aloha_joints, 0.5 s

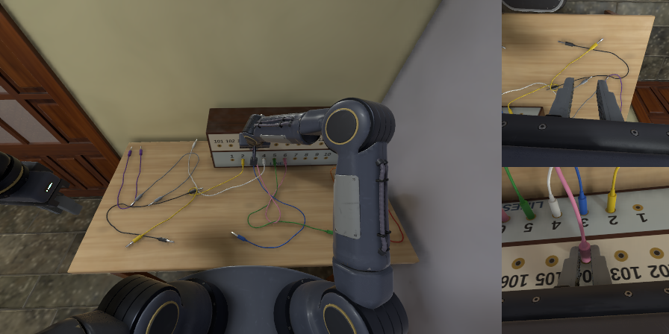R joints -19 54 6 82 -60 36 62, 624 -11 165, 49 2 -87, -3 100 0, 13. L joints -16 -28 -24 109 -30 88 -11, 240 392 382, 11 0 -99, 5 100 0, 28. Torso joints 587. Base. Head 0 52. Camera 47 1 773, 61 0 -79, 0 -100 0
[-0.271, -0.490, -0.413, 1.906, -0.524, 1.533, -0.198, 0.26, -0.334, 0.943, 0.098, 1.429, -1.046, 0.635, 1.082, 0.12, 0.587, 0.000, 0.000, 0.000, 0.001, 0.909]

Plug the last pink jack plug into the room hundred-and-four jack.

[-0.271, -0.491, -0.412, 1.907, -0.524, 1.534, -0.198, 0.26, -0.344, 0.938, 0.088, 1.439, -1.058, 0.625, 1.098, 0.26, 0.587, 0.000, 0.000, 0.000, 0.001, 0.909]
